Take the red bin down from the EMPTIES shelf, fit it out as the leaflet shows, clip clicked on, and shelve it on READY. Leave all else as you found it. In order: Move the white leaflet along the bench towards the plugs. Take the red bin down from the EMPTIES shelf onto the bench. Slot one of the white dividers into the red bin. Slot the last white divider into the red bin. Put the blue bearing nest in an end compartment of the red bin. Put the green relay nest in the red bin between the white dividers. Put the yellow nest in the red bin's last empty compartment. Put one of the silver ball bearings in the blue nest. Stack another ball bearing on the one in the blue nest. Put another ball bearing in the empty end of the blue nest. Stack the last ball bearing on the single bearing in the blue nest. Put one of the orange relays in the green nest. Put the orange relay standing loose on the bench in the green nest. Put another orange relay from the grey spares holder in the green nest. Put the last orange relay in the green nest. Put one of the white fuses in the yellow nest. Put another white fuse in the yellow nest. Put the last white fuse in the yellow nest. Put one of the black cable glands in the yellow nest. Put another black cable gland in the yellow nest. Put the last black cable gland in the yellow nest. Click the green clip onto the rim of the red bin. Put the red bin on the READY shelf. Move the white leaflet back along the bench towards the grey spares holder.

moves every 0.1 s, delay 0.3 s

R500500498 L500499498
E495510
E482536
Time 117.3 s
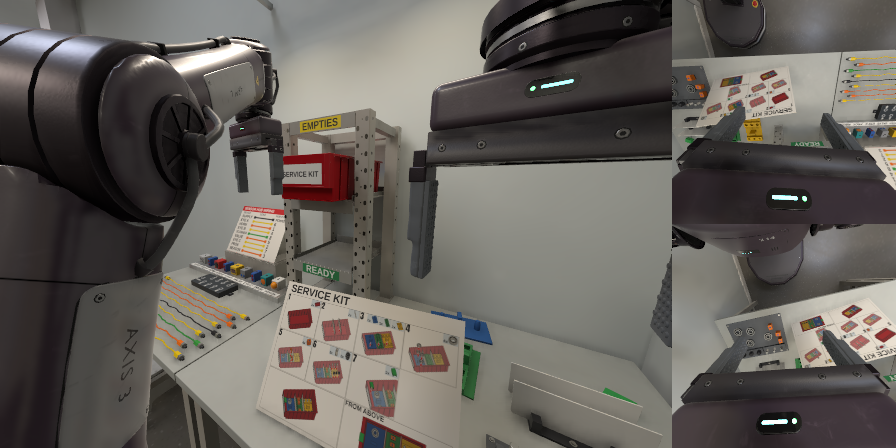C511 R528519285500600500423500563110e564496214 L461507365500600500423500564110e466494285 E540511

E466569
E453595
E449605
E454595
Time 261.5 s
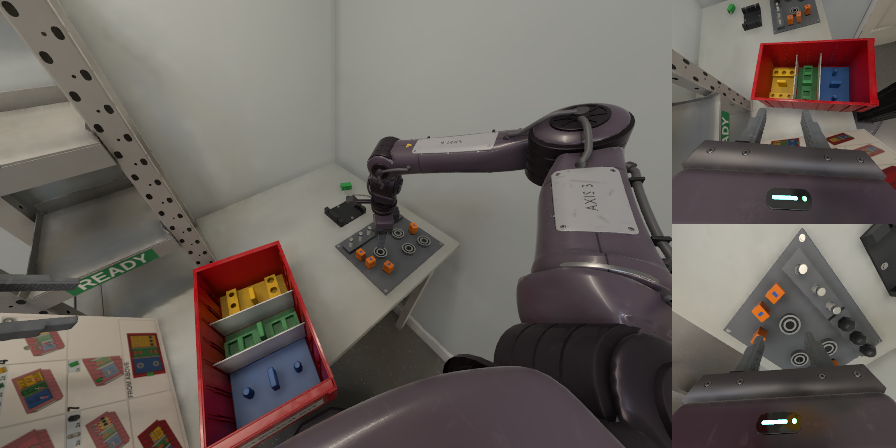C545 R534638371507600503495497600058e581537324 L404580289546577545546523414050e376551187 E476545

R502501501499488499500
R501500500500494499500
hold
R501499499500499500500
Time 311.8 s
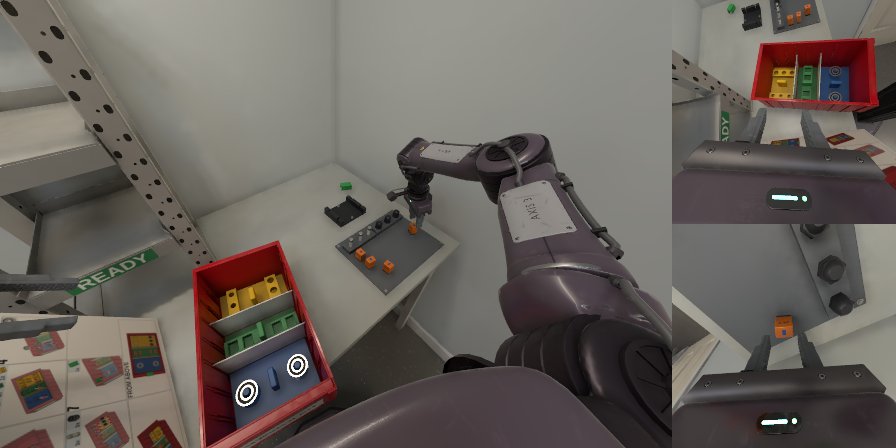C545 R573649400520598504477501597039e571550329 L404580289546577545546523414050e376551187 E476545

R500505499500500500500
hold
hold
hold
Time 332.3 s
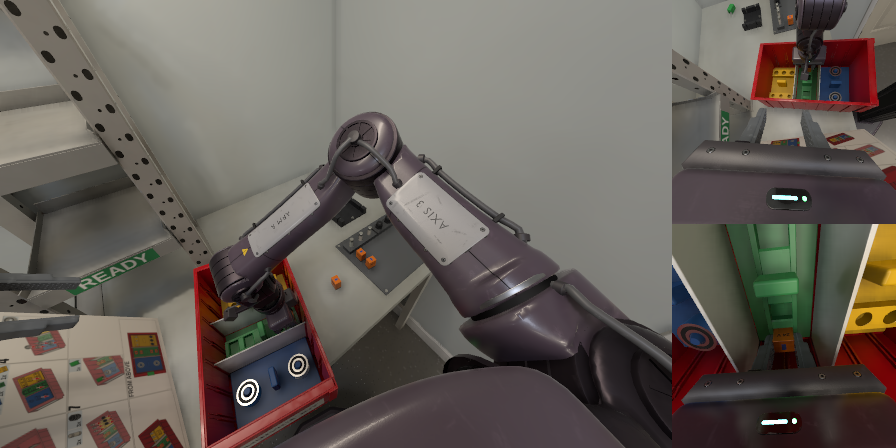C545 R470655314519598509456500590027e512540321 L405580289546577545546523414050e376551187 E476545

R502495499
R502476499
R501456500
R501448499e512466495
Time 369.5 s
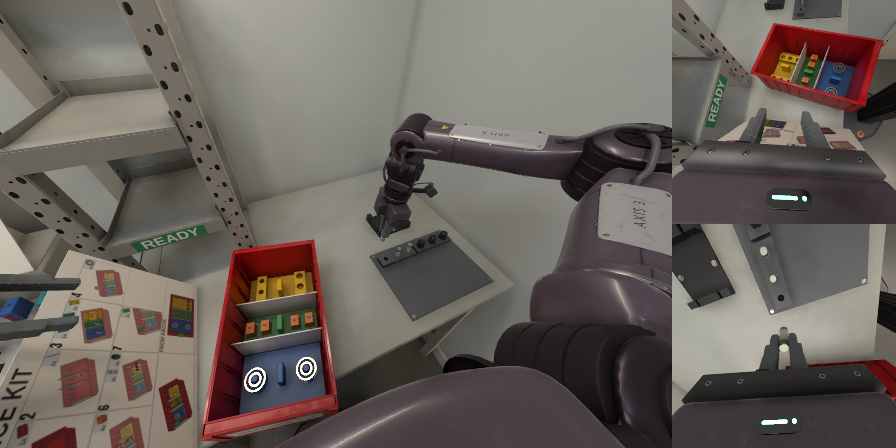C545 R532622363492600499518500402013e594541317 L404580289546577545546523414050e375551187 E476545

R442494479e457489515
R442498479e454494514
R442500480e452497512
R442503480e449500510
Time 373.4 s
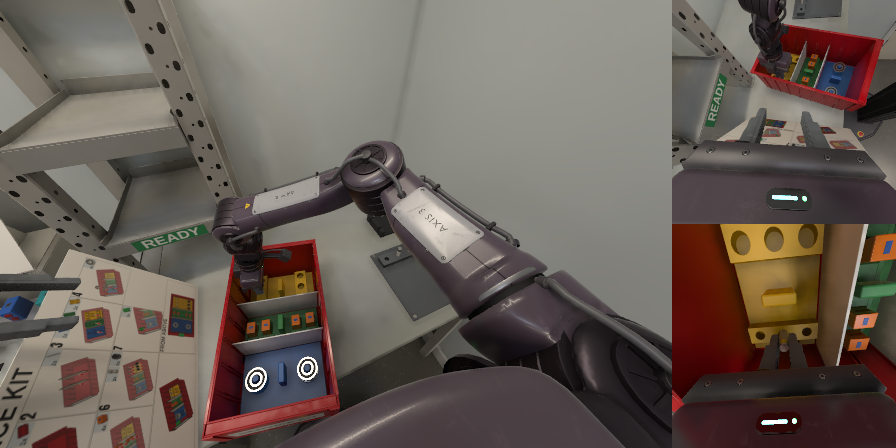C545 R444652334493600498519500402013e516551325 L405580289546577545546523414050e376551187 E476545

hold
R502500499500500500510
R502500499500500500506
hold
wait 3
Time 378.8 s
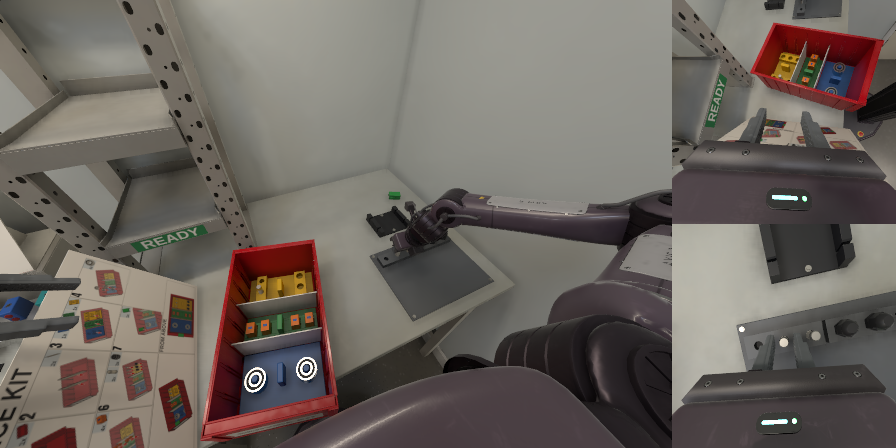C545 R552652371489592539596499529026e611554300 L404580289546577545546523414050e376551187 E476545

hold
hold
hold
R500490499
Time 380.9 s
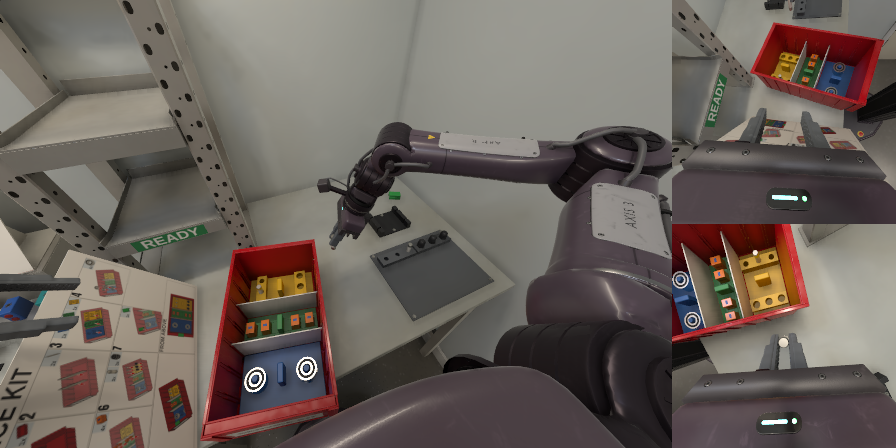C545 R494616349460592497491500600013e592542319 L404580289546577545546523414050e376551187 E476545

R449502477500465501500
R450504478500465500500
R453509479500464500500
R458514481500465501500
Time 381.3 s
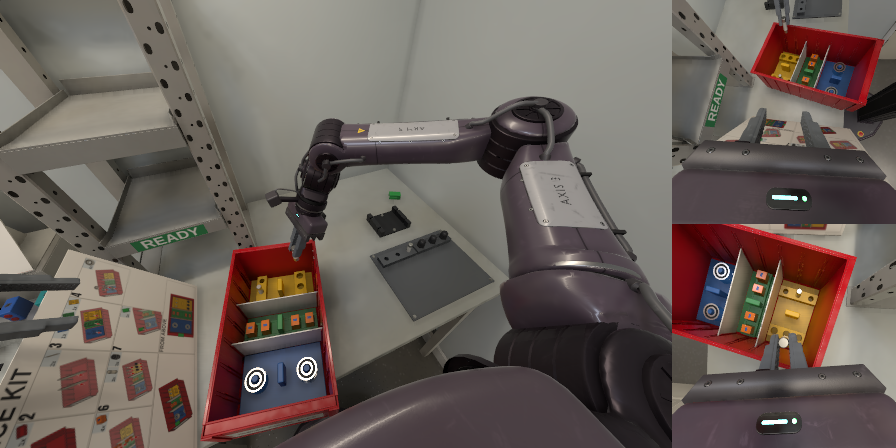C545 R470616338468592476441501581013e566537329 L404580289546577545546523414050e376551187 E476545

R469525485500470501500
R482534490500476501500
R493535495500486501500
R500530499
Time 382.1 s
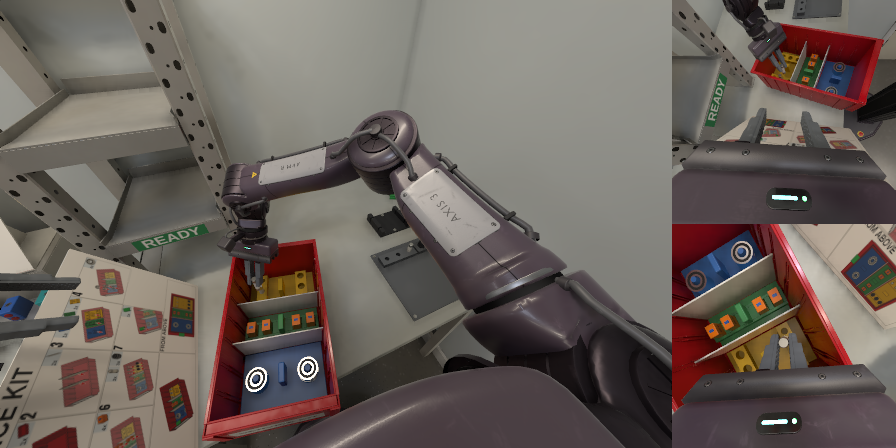C545 R447636328492591460403501523013e519540325 L405580289546577545546523414050e377551187 E476545

hold
hold
hold
hold
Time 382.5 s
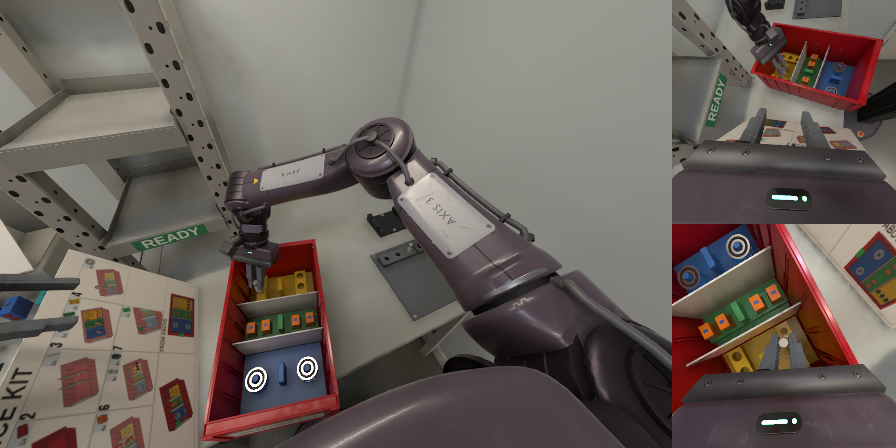C545 R446639328491591460403501523013e518543325 L404580289546577545546523414050e377551187 E476545

hold
R503499499
hold
hold
hold
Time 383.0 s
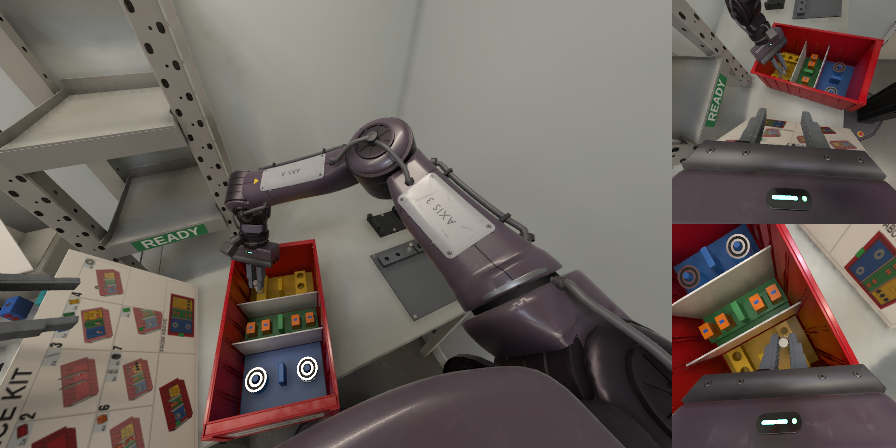C545 R446639328491591460403501523013e518543325 L405580289546577545546523414050e376551187 E476545

R502504497
R501509494
R500510493
R500510494
R500510494
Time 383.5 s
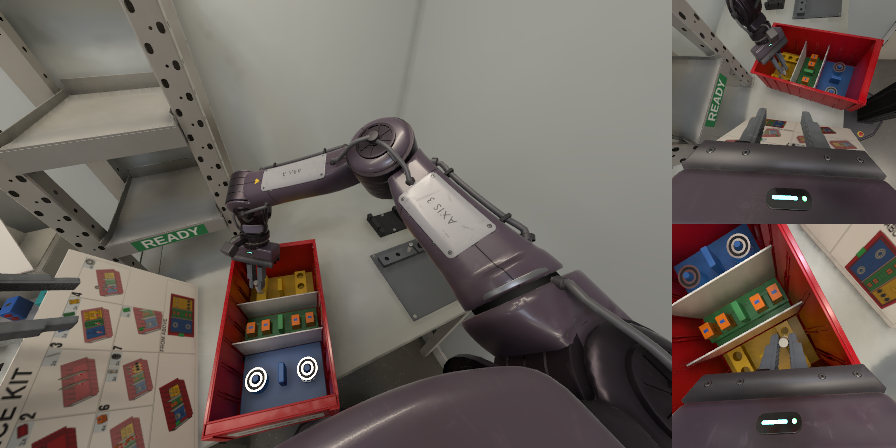C545 R447639328491591460403501523013e518543325 L404580289546577545546523414050e376551187 E476545

R501510494
R501509495
R501509496
R501508498
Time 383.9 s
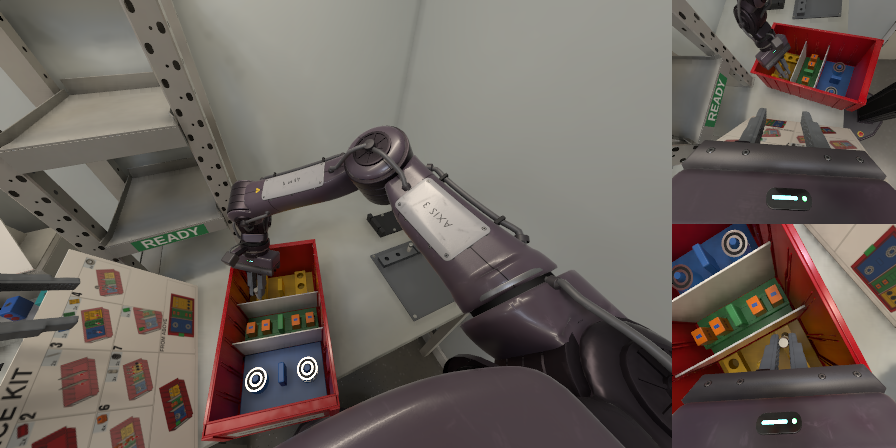C545 R446644325491591460403501523013e518546325 L404580289546577545546523414050e376551187 E476545

R501507499
R501508500
R502512500501500500500
R502515500
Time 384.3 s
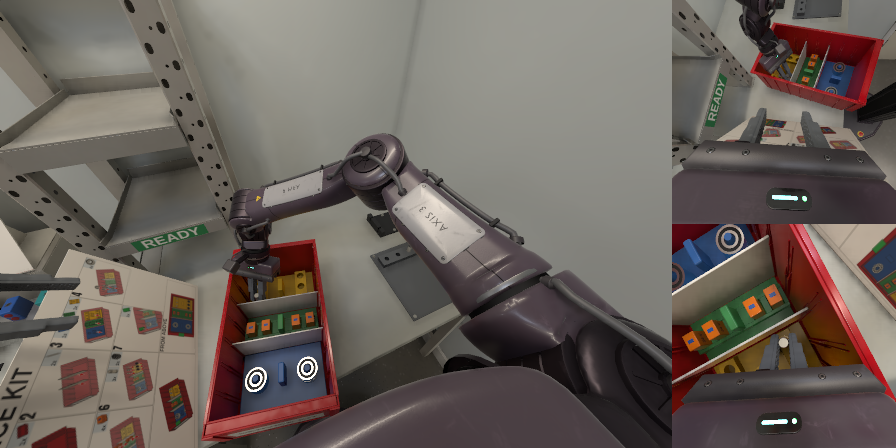C545 R446648324491591460403501523013e517548325 L404580289546577545546523414050e376551187 E476545

R502517499
R501513497
hold
hold
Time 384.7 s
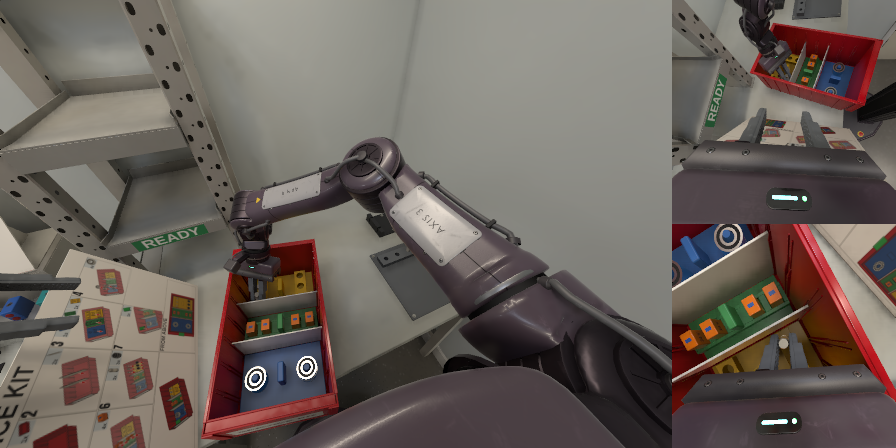C545 R445650325491591460403500523014e515550325 L404580290546577545546523414050e376552188 E476545

hold
hold
hold
hold
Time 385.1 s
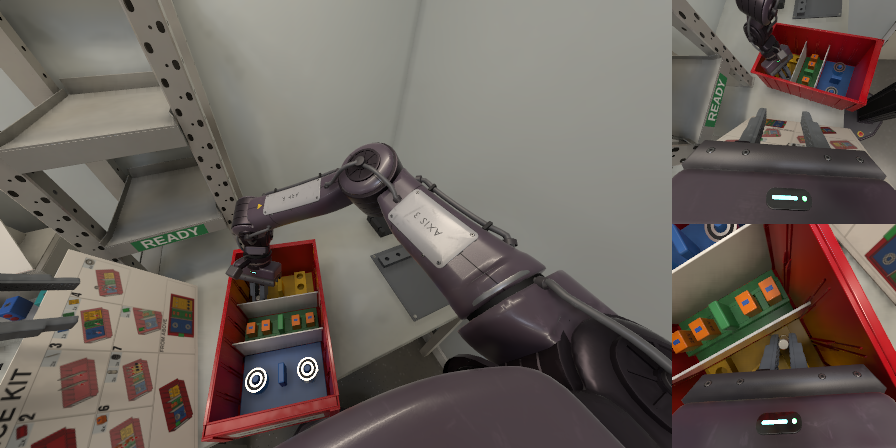C545 R446654324491591460403501523013e516551324 L405580289546577545546523414050e377551187 E476545

R501500500
hold
hold
R502499500
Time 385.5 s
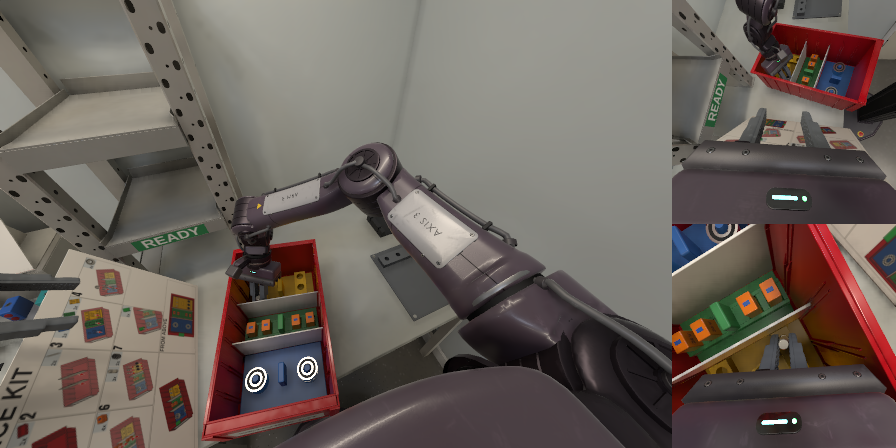C545 R446653324491591460403501523013e516551324 L404580289546577545546523414050e376551187 E476545

hold
R502499500500500500510
R502500499500500500506
hold
R501499499
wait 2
R502487499
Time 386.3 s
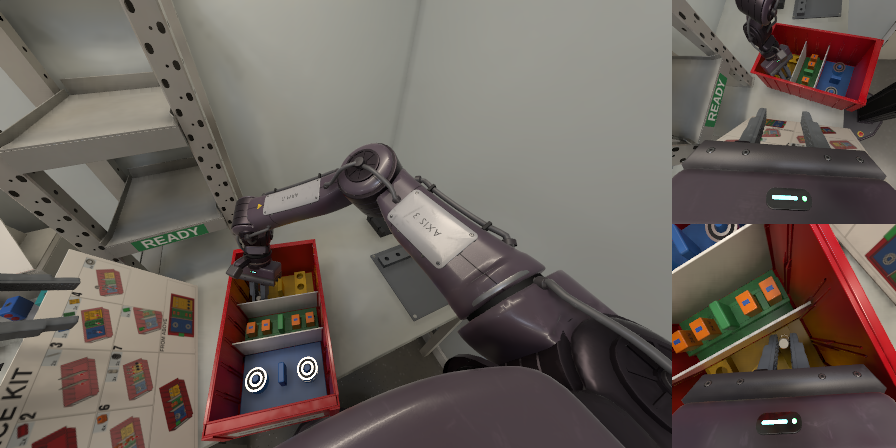C545 R446654324491591460403501523019e516552324 L405580289546577545546523414050e376551187 E476545

R502465499
R501449500
R501445499
R507448501501504499500
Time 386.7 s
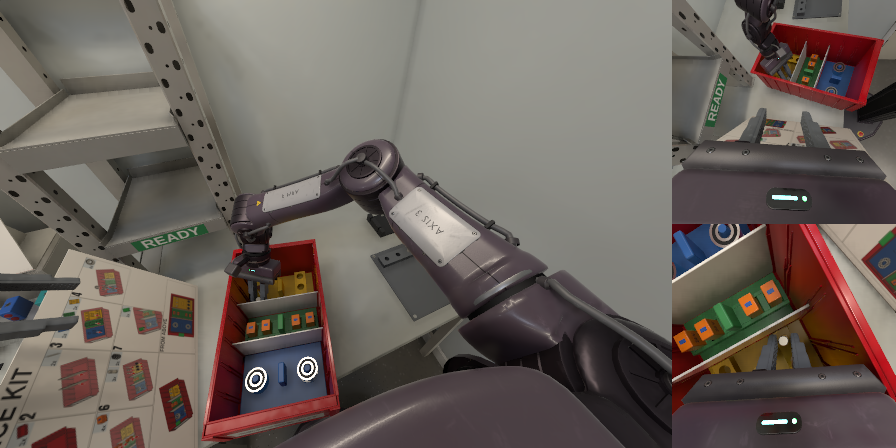C545 R446649324491591460403501523019e516550324 L405580289546577545546523414050e377551187 E476545

R516453505503512496500
R530464512504521494507
R546481520505528493500
R557495524506530493500
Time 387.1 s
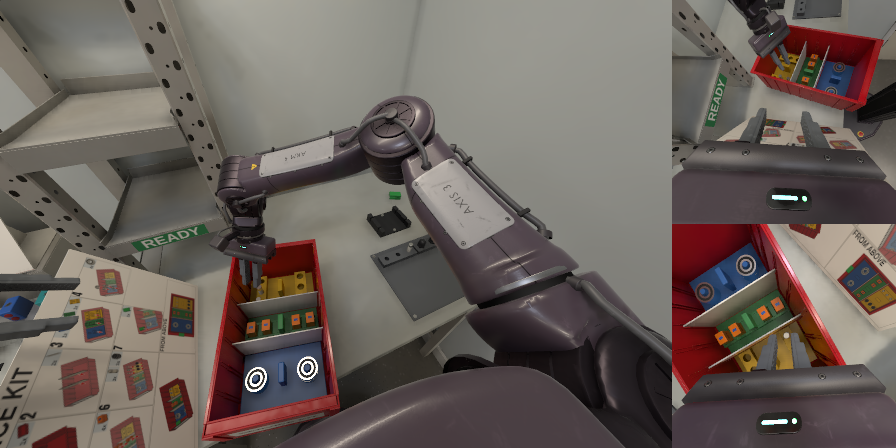C545 R448626325490592463404501528019e522536325 L405580289546576545546523414050e377551187 E476545

R560503524506530494500
R558506524505529495500
R558507524505528496500
R557508523505527497500
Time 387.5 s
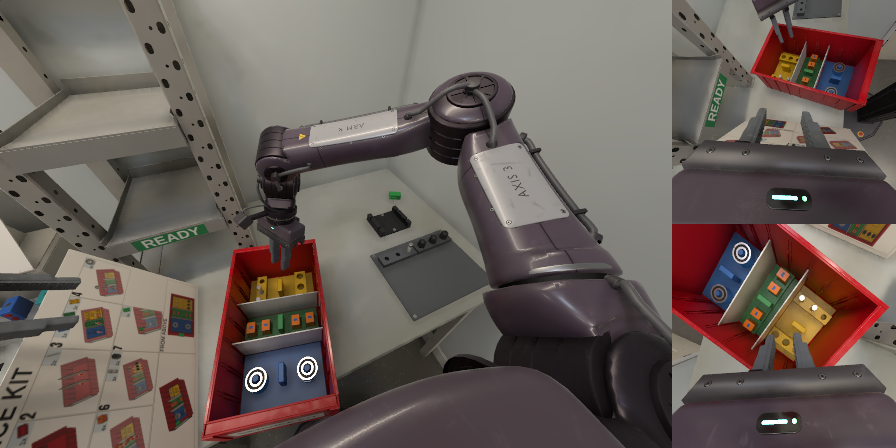C545 R468619334487596476425506565026e544530329 L405580289546577545546523414050e376551187 E476545

R558510524504527498500
R559511524504527500500
R558511524504527501500
R558511524504527501500
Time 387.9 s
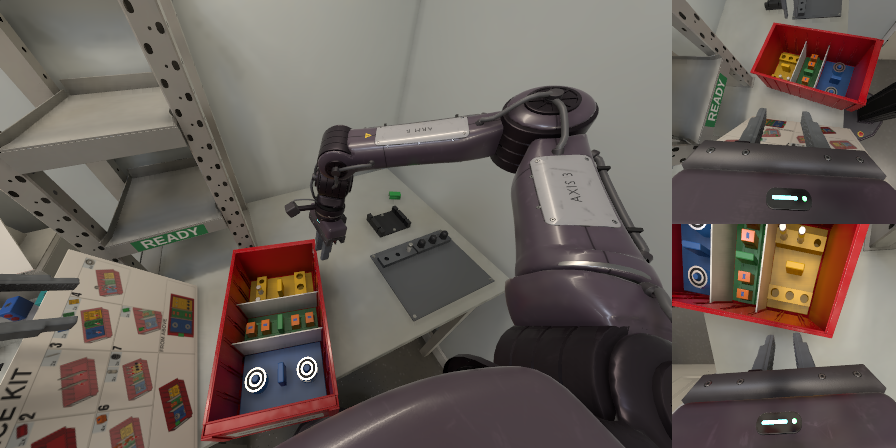C545 R493623345484598489460503592026e569533327 L404580289546576545546523414050e376551187 E476545

R557512523504527502500
R557512523504527503500e537515473
R557513524503528504500
R557513524503529505500
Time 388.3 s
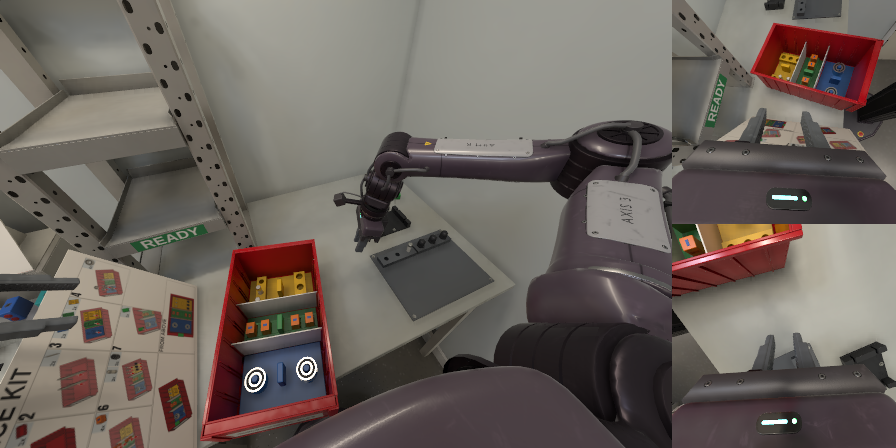C545 R518628356480598503501498600026e591540319 L404580289546577545546523414050e376551187 E476545

R557513523503529506500
R552512521503528507500
R543510518503526507500
R531507513502521506500
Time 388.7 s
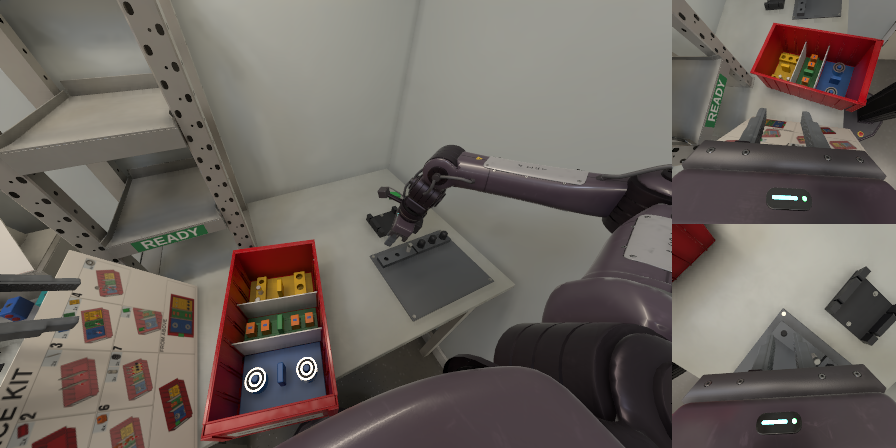C545 R543635367477596516544495590026e607549305 L404580289546577545546523414050e376552187 E476545

R518503508502514505500
R508501504502508503500
R504500501501504501500
R501499499500502500500
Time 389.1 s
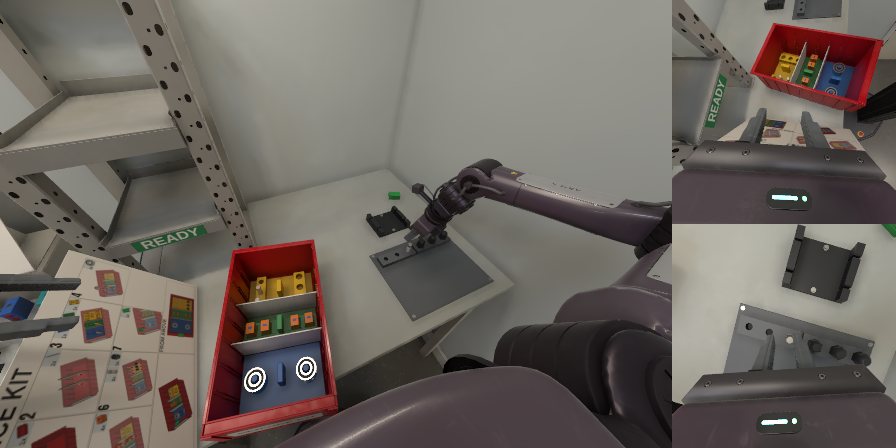C545 R560639375475593528573499568026e614555295 L404580289546577545546523414050e375552187 E476545

R500499499
R500499499
hold
hold
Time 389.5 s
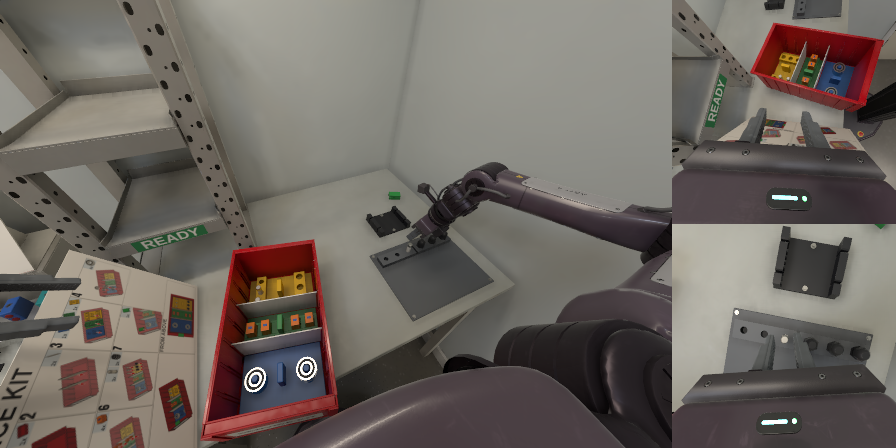C545 R562639376475592530577500564026e616555293 L404580289546577545546523414050e375551187 E476545

hold
hold
R499499498
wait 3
R500511499
R501523499
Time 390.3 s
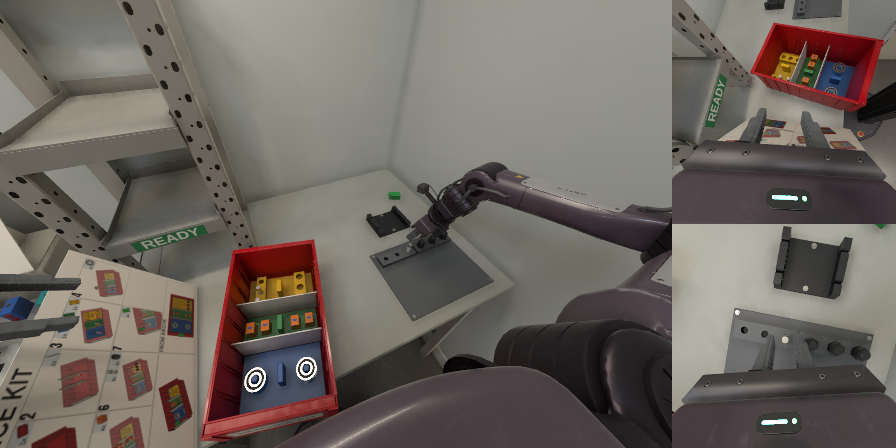C545 R562639376475592530577500564026e616555293 L404580289546577545546523414050e376552187 E476545

R501524499
R500521498
R500517499
R500514499501500501474
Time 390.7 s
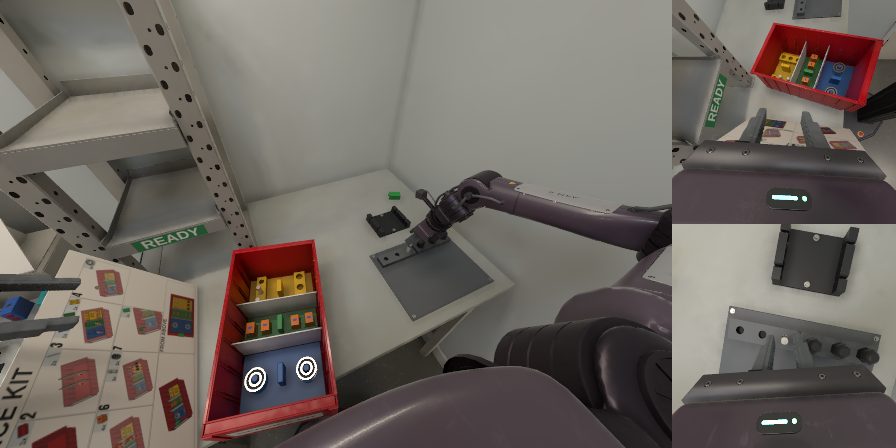C545 R562646376476592530577500564026e615555294 L404580289546577545546523414050e375552187 E476545

R500509498
R500505499500500500500
R500502499
hold
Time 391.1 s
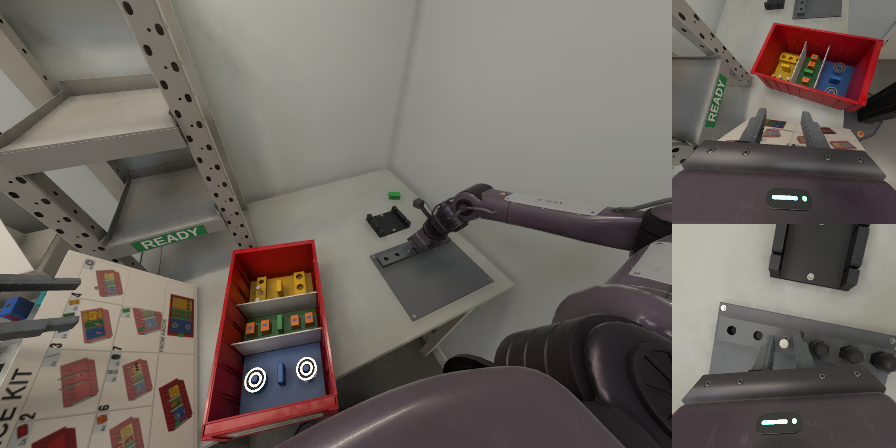C545 R562653376475592530577500564026e613555296 L404580289546577545546523414050e376551187 E476545

hold
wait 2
R500491499
R500480499
R500465499
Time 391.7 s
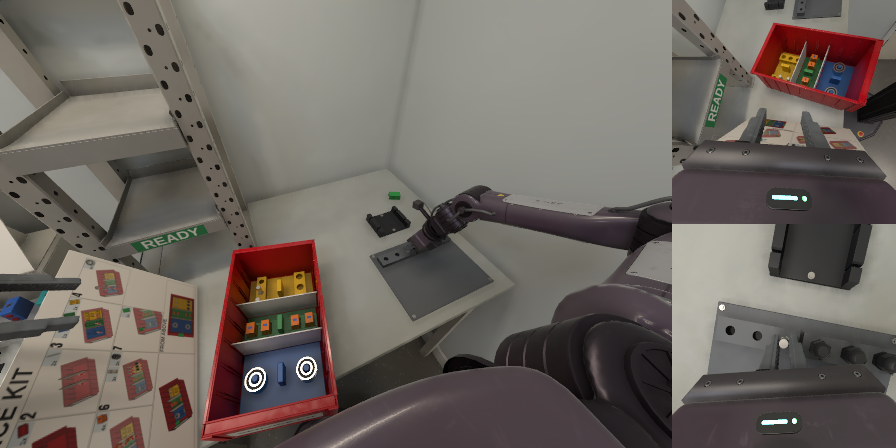C545 R562654376475592530577500564013e613555297 L404580289546577545546523414050e376552187 E476545

R498456498
R486452494
R471454490
R457463487
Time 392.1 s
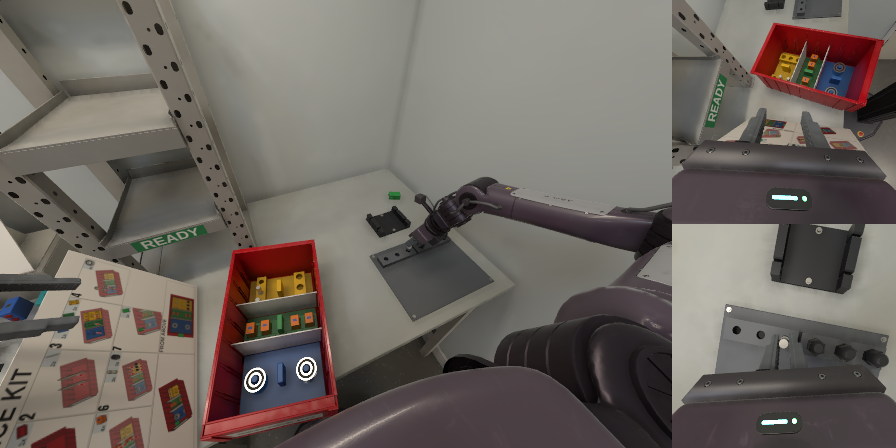C545 R562646376475592530577500564013e615555294 L404580289546577545546523414050e375551187 E476545

R448472485
R443479483
R442483482
R443487481
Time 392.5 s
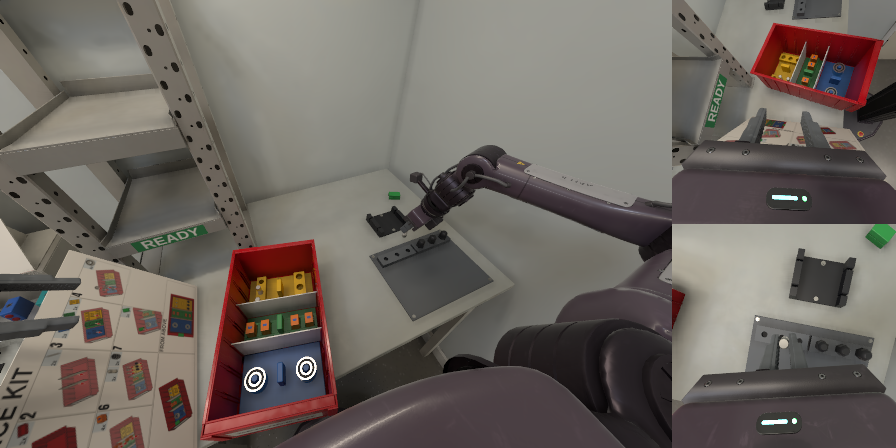C545 R550627372475592530577500564013e614554295 L404580289546577545546523414050e375552187 E476545

R442489482e468484534
R442490482e462481534
R442491482e457482533
R442494482e452485531
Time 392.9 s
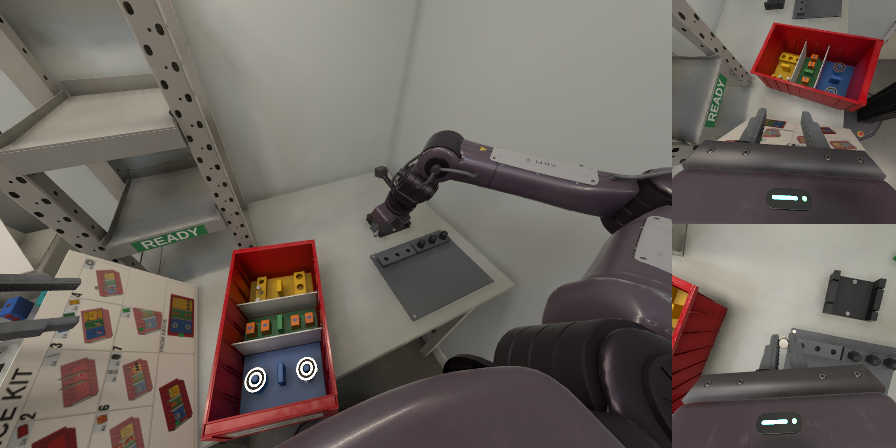C545 R525619365475592530577500564013e606549307 L404581289546577545546523414050e376551187 E476545

R441495482e448487528
R441496481e444490524
R442498481e442491519
R442500482
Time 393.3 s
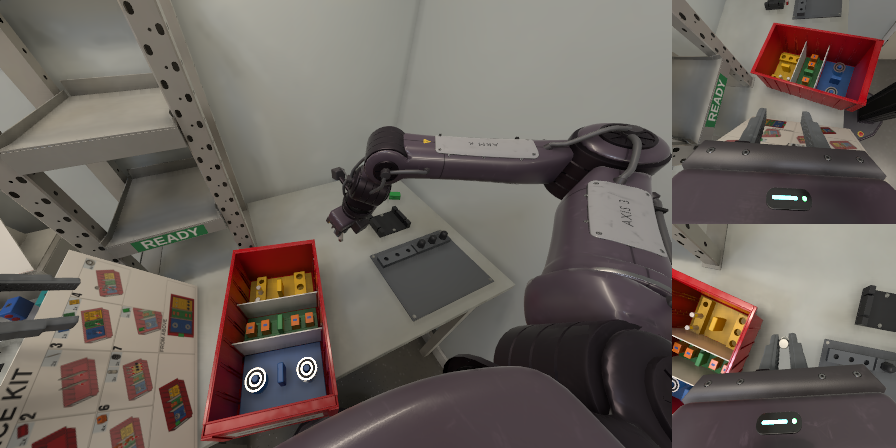C545 R499616357476592530577500564013e587541321 L404580289546577545546523414050e376551187 E476545

R442502482
R443506482
R446512483
R456524486
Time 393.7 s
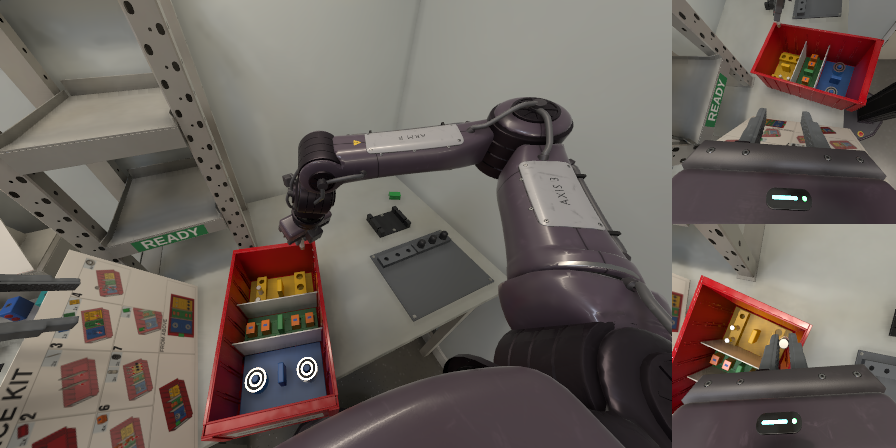C545 R472615349475592530577500564013e562537330 L404580289546577545546523414050e376551187 E476545

R469535489e461516496
R485536495e478518498
R497531499e490517500
R503522501
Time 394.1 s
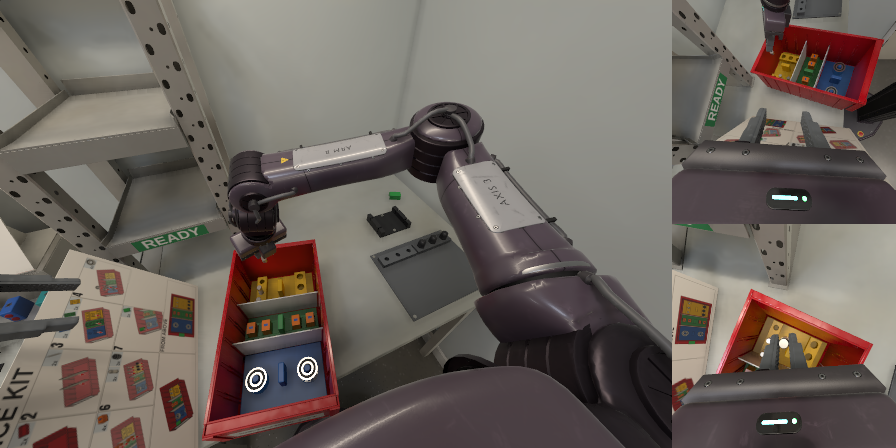C545 R449622342476592530577500564013e537540331 L404581289546577545546523414050e377551187 E476545

R503514500
R502507499
R502503499
hold
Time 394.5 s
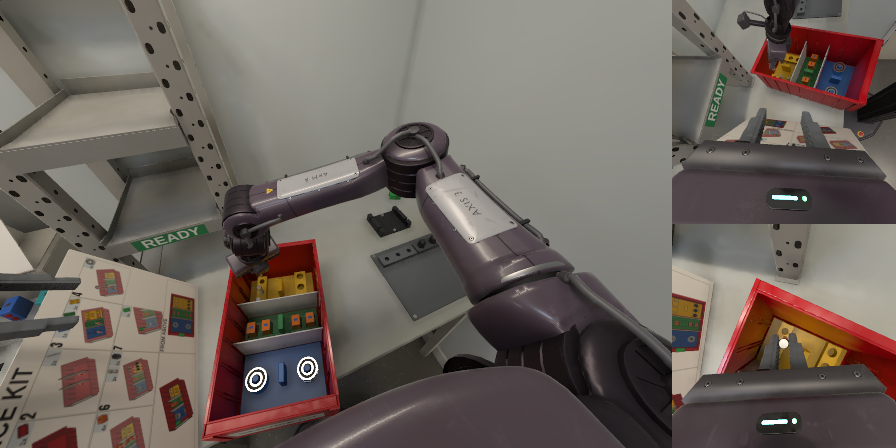C545 R444635340475592530577500564013e531546330 L405580289546577545546523414050e376551187 E476545

hold
hold
hold
hold
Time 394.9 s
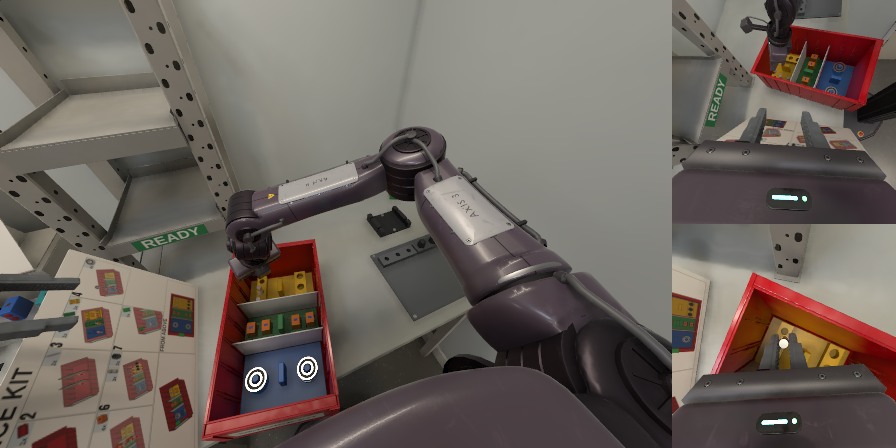C545 R444638340475592530577500564013e530547330 L404580289546577545546523414050e376551187 E476545

hold
R502499500
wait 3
R497508504
R493516508
R495518505
R499516502
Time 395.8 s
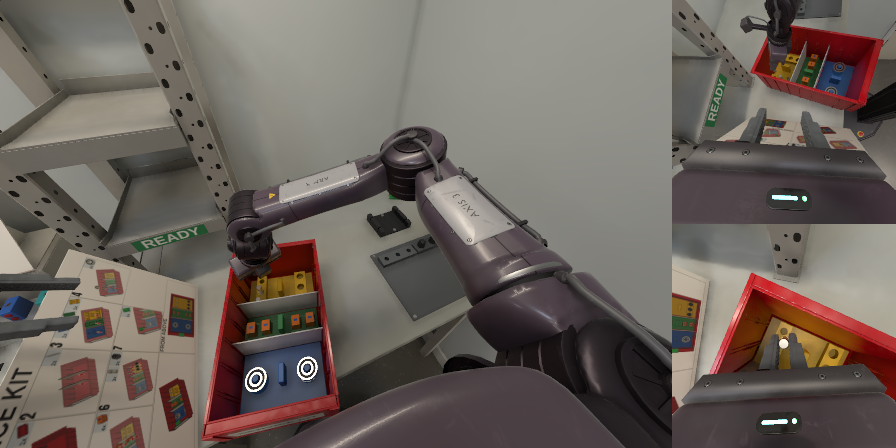C545 R444638341475592530577500564013e531547330 L404580289546577545546523414050e376551187 E476545

R501513500
R501510499
R501507499
R501507499
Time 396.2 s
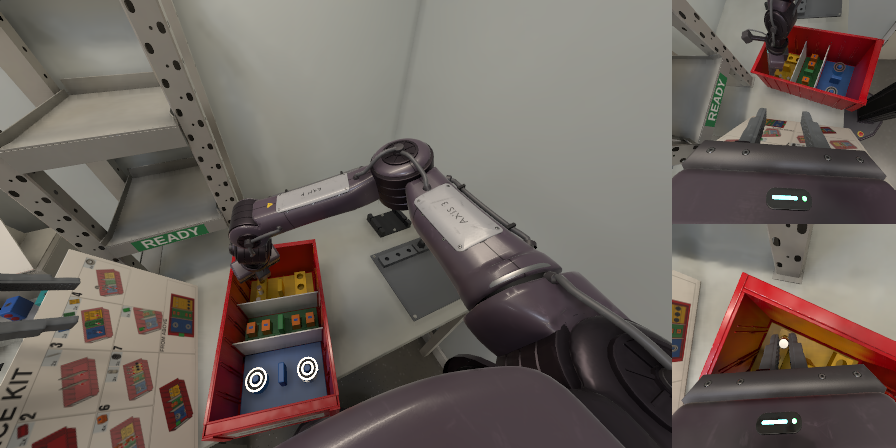C545 R442646343475592530577500564013e528552329 L404580289546577545546523414050e377551187 E476545

R502507500
R502507500
R502506500
R501506499
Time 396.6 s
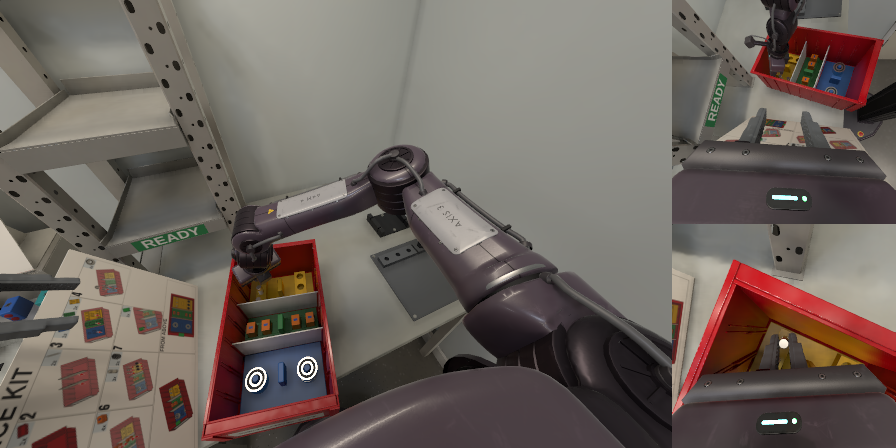C545 R442650343475592530577500564013e527554329 L404580289546577545546523414050e376551187 E476545

hold
hold
hold
R502500500500500500510
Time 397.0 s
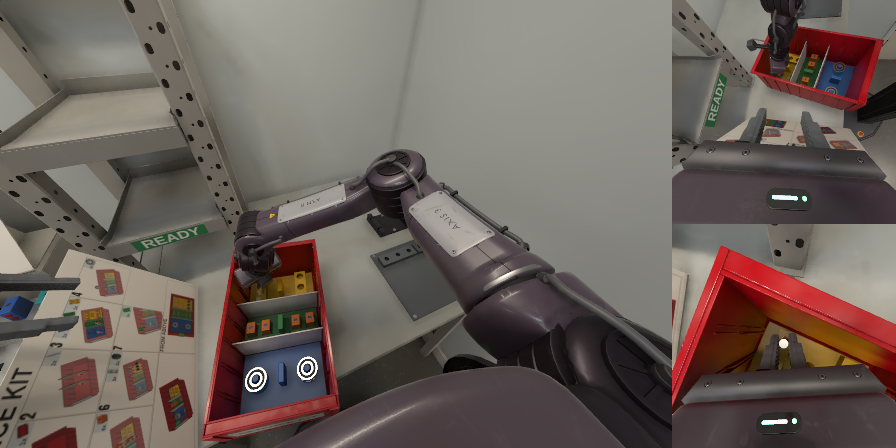C545 R442653343475592530577500564013e526556329 L404580289546577545546523414050e376551187 E476545

R502500500500500500506
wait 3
R501499499
R501495499
R501475499
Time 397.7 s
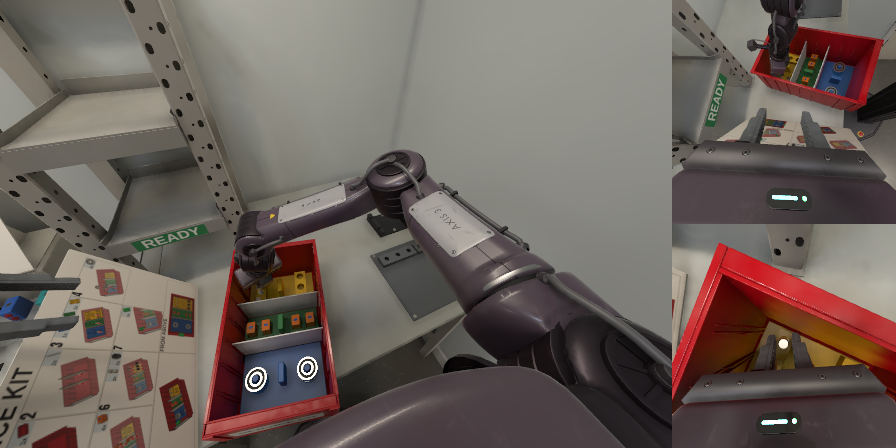C545 R442653343475592530577500564021e527556329 L404580289546577545546523414050e376551187 E476545

R501455499
R501446499
R502446499e505472499
R503446500500499500500e504469497
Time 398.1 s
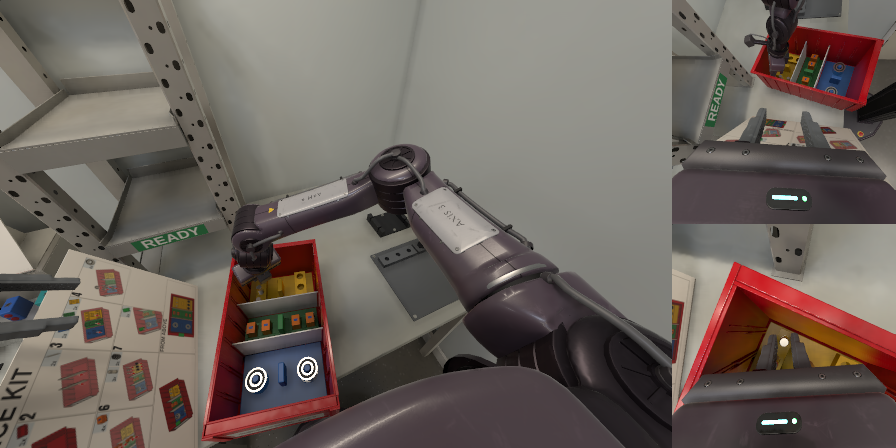C545 R442646343475592530577500564019e527554329 L404580289546577545546523414050e377551187 E476545

R509450502500498498500e508472497
R530465508499494495500
R551484513498491493517
R561498516497490493500
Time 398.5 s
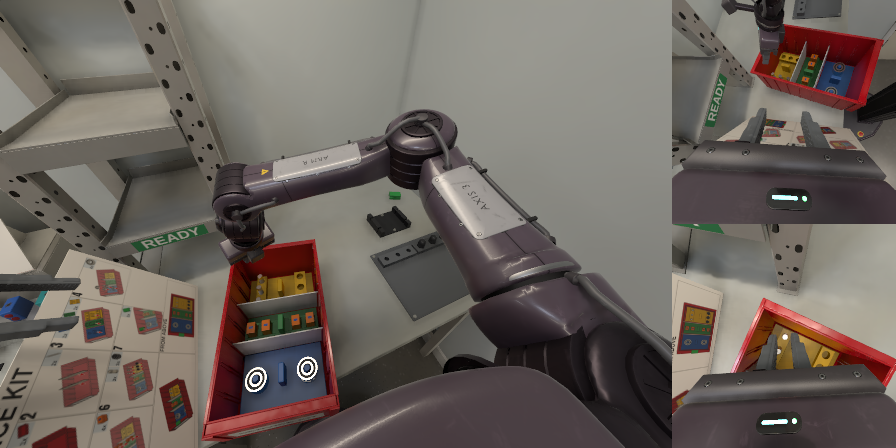C545 R443622343475592530576500565019e531541329 L404580289546577545546523414050e376551187 E476545

R562505517497490493500
R562508516498491493500
R560509515498492494500
R560510516498492494500e541503493
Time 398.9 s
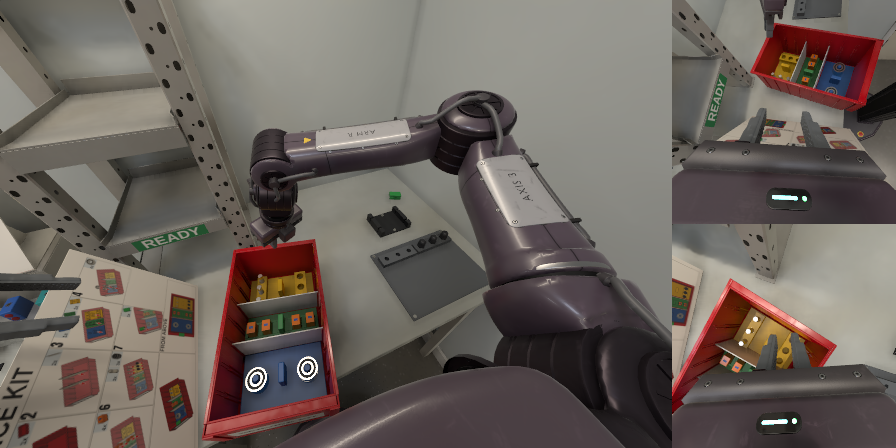C545 R464616349480595524567495574019e547535331 L405580289546577545546523414050e376551187 E476545

R561512516497491494500e539501490
R561512516497491494500e537505489
R561512516498492495500e534508488
R561513516497492495500
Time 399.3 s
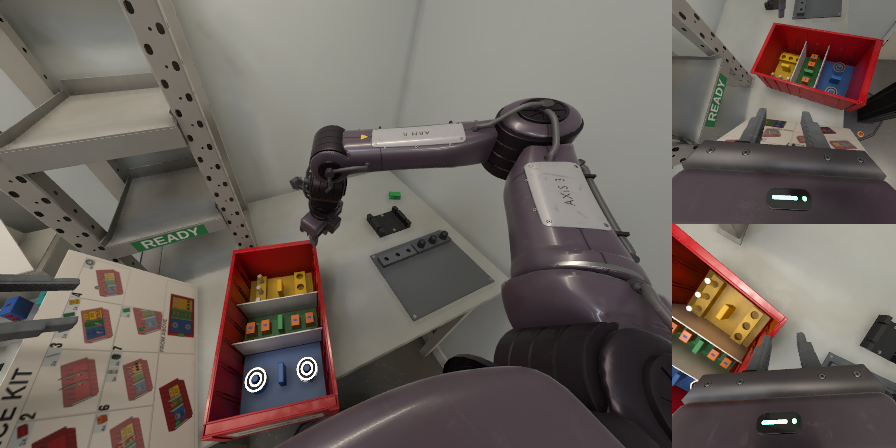C545 R491621357487597519555491583036e568537329 L404580289546576545546523414050e376552187 E476545

R560513515497492495500
R560513516497492495500
R559514516497491495500
R559514515497491495500
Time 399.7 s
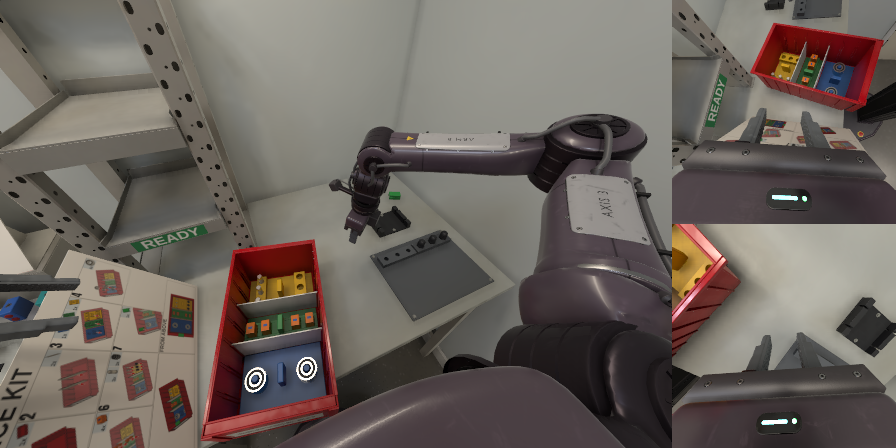C545 R517627364492599513543492590036e584540323 L404580289546577545546523414050e376551187 E476545

R560514515497491495500e511503492
R560514515497491495500
R557513515497491495500
R551512513496491495500
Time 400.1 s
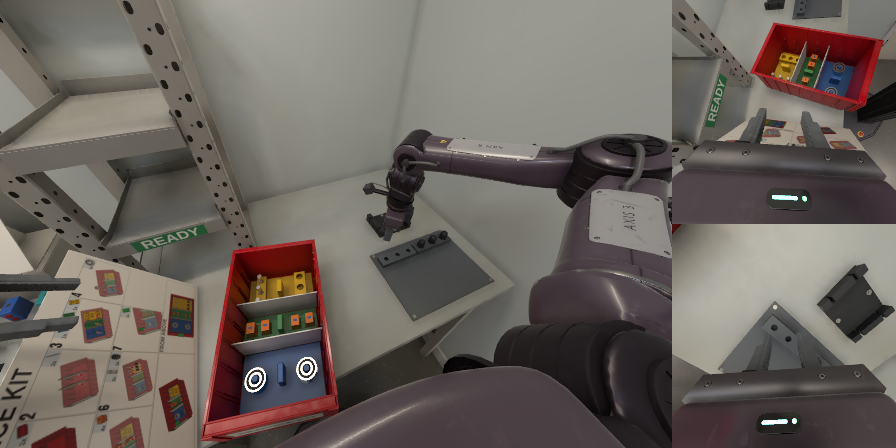C545 R543633372498600508530493595036e595544317 L404580289546577545546523414050e376551187 E476545

R543510511496492496500
R530507507498494497500
R518504503499495498500
R510501501499497498500
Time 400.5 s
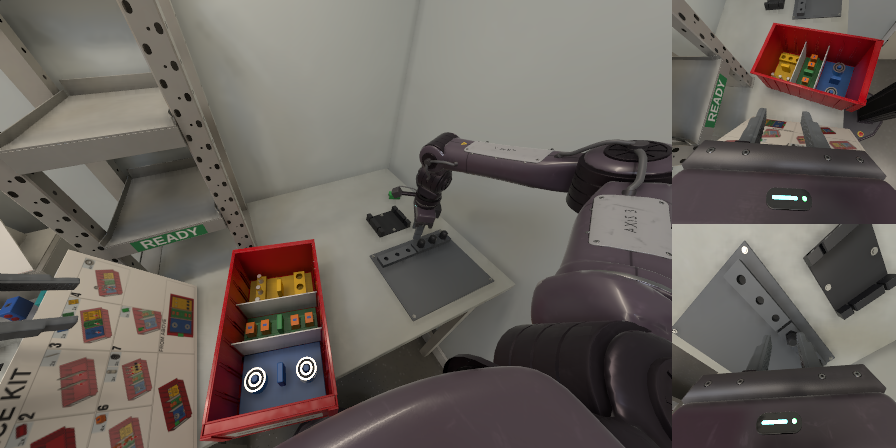C545 R567639378504600502516498599036e597545315 L404580289546577545546523414050e375551187 E476545

R504500500
R501499500
hold
R500499499
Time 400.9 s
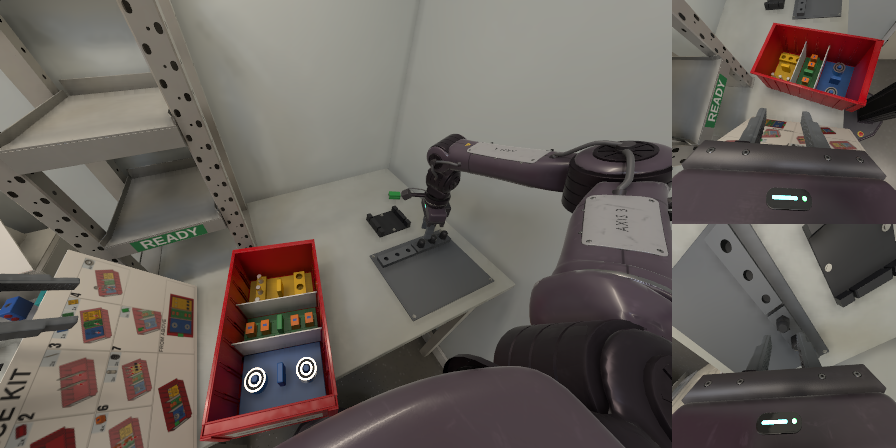C545 R575641380507600500510500599036e596546316 L404580289546577545546523414050e376551187 E476545

hold
hold
hold
R499499498
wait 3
R500510498
